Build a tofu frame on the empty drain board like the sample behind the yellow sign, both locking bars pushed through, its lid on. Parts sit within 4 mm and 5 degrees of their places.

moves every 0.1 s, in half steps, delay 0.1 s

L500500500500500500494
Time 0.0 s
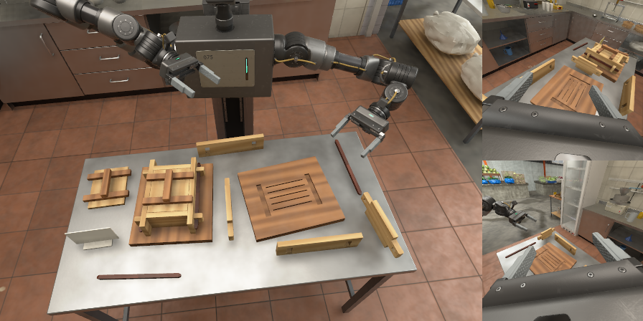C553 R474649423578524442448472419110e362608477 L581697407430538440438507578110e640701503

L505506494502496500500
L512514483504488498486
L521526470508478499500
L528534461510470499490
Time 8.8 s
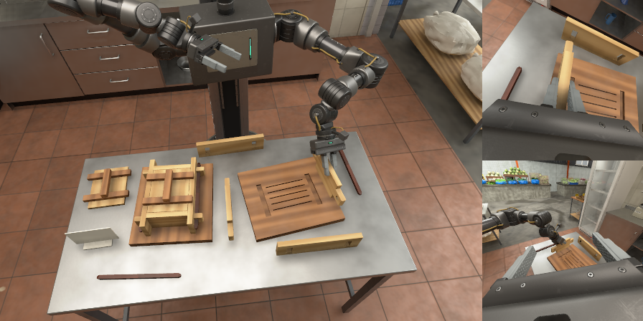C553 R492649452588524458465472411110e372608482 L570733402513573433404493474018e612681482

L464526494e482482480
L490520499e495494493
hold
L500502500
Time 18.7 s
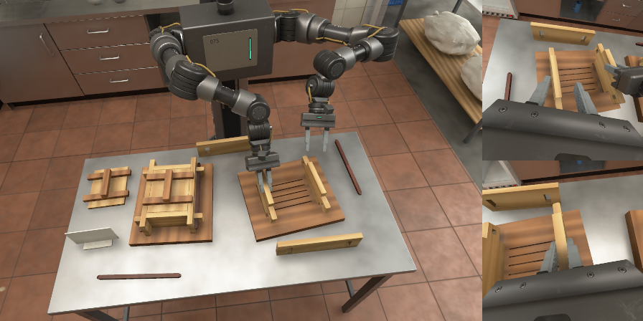C553 R518738389512573433403493475017e457657441 L561716417494571430400500508047e620662492

R500512500
R500508500
R502506500500502498500
R504504498
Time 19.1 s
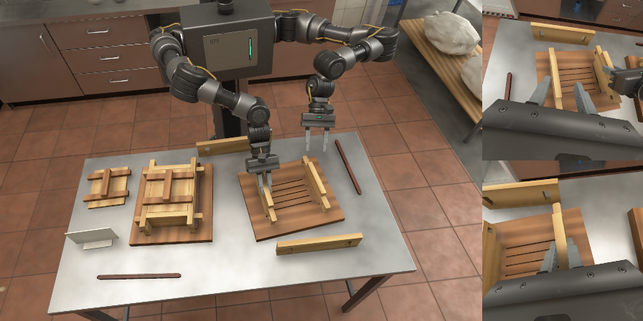C553 R518741389512573433403493476017e457658441 L561716417494571430400500508047e620662492

R502504498498500496500
R498502498497500494500
R496504500497500492500
R496504500497500492500
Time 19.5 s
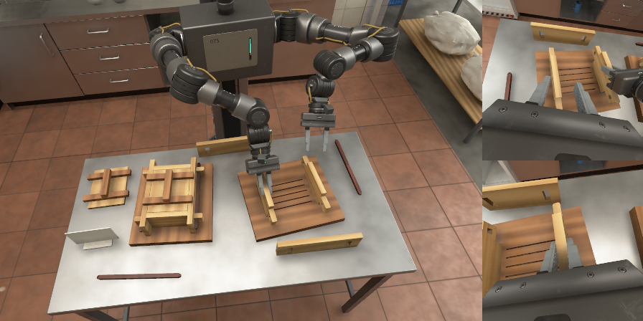C553 R518741389514572432403496476017e456659440 L561716417494571430400500508047e620662492

R496506502495500493500
R496506502495500493500
R498506502
R498504502498500498500
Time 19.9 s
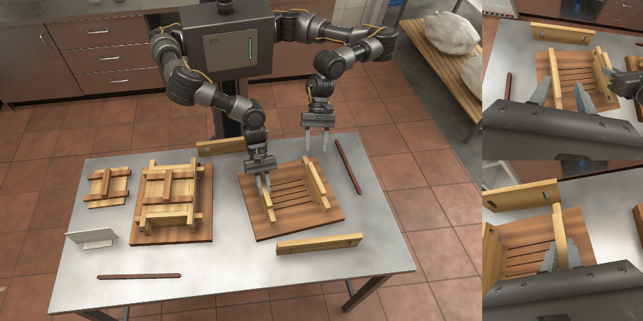C553 R517743389517569430403500476017e453660439 L561716417494571430400500508047e620662492

hold
R500502500498500498500
hold
hold
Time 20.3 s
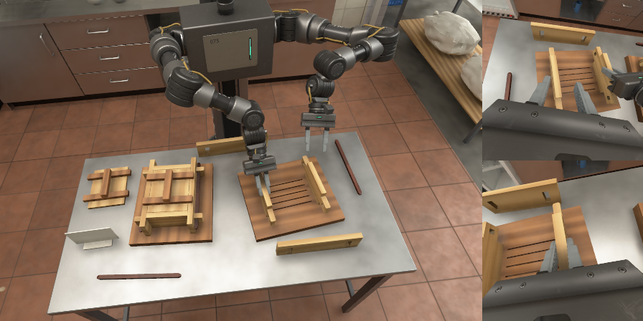C553 R517743389517569429403500476017e453661439 L561716417494571430400500508047e620662492

hold
R500502500500500500523 L486504515500508500500
R500498502 L471510531500516500500
R497480506 L450516551500526500500
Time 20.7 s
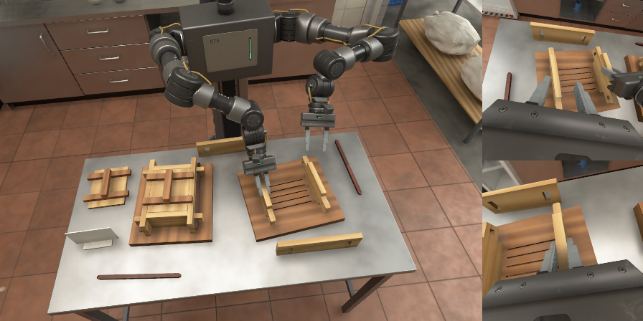C553 R517743390518569430403500476023e453660439 L558717420491571430401500513047e620662492

R493458511 L439520566502532500500
R468442513 L432522573502538498500
R438440512500500500503 L428522575502540500500
R409450504e418444493 L424522570500540500500
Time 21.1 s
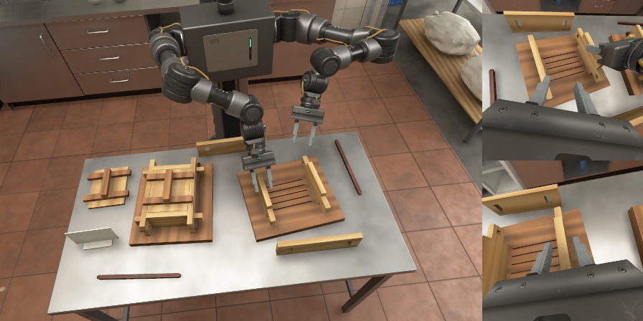C553 R513735392518569429403500476044e447652438 L547721432477571434406501533047e622666493

R394464499502500500503 L423524566502540500500
R388470496 L423524558502540500500
R386470498502500502503 L422524554502540500500e486520480
R388472498 L423522546500540500500
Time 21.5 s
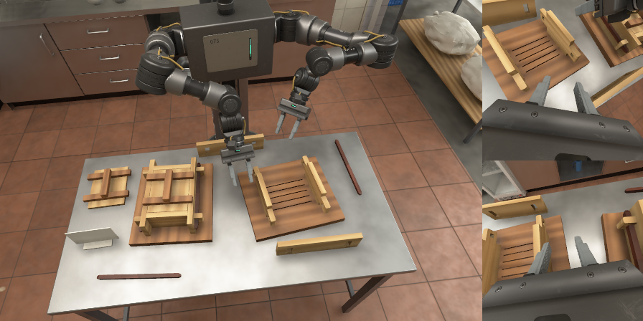C553 R492727392518569430403501476050e426644437 L532725445460572443418500558047e620671491

R388472498502502500503 L421522542500540500500
R388472496502502500500 L422522536502540500500
R388470496e381480526 L418524530502540500500
R394474497502500502500e386484532 L419522522502540500500
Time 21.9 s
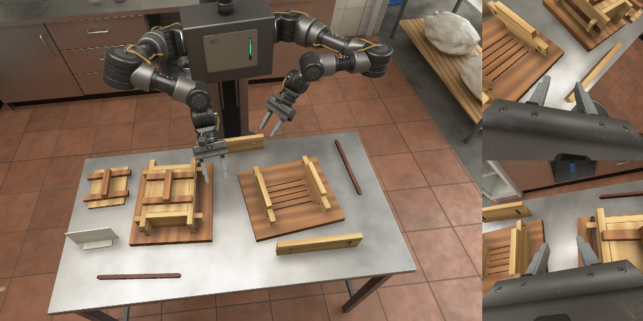C553 R467720391517570430403500476052e402641440 L514731453445572459440500580047e614677484

R403476500e396490535 L420524518500540500500
R424482500502500500500 L418522511500540500500
R448486498502500500500 L419522507500540500500
R474492499 L421520504500536500500
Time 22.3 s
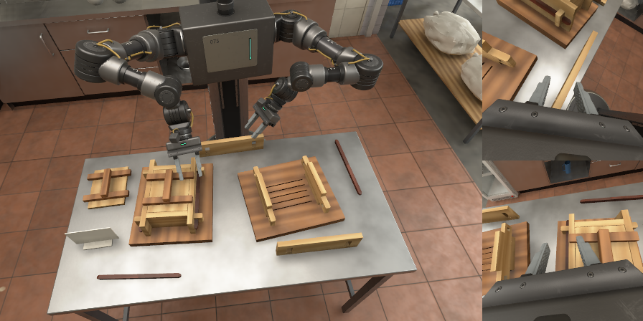C553 R452717391517570431403500476052e384640446 L500735456437573473462500592047e604683475

L429522503500534498500
L447516502500526500500
L464510502500518500500
L482504502500510500500
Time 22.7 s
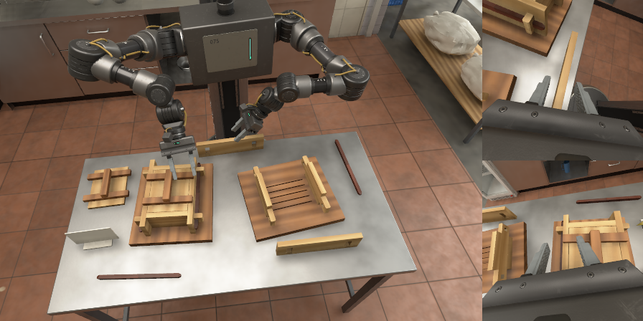C553 R450716391517571432403500476052e383640447 L487739456433573488482500598047e594687469

hold
R500500500 L500500500
hold
hold
L496512500
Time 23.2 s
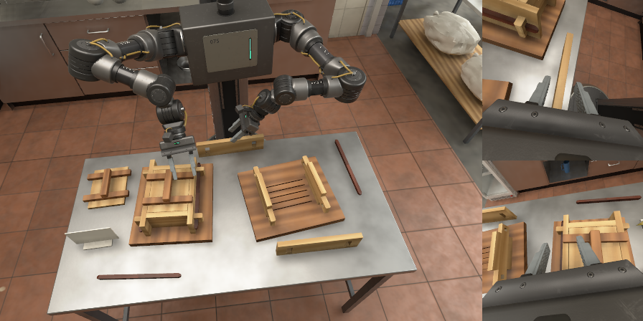C553 R450716391517571431403500476052e383640447 L485739456433573490485500599047e593687469

L490526499e492516497
L486540499e488526497
L486542499
L488536499
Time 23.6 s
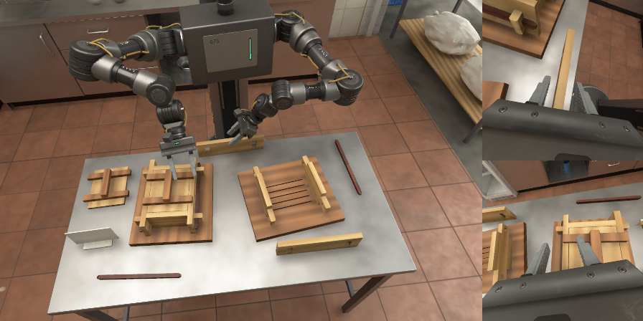C553 R450716391517571431403500476052e383640447 L483746456433573490485500599047e591692468

L492528499
L496516500
hold
hold
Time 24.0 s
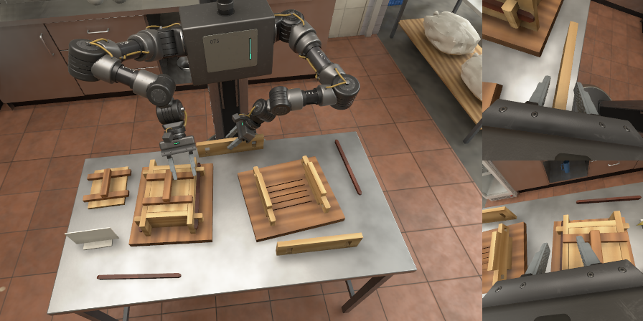C553 R450716391517571431403500476052e383640447 L482750456433573490485500599047e590695468

L500500500500498500460
L500500500500498500460
L500500500500500500460
L500498500500500500465
hold
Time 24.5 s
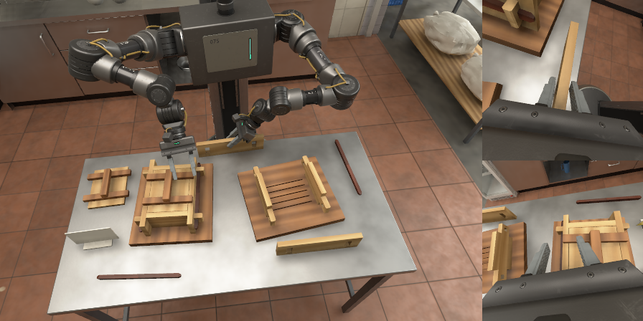C553 R450716391517571431403500476052e383640447 L482750456433573489485500599018e590695468

L500498500500500500500
hold
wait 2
L504478498
L513458495
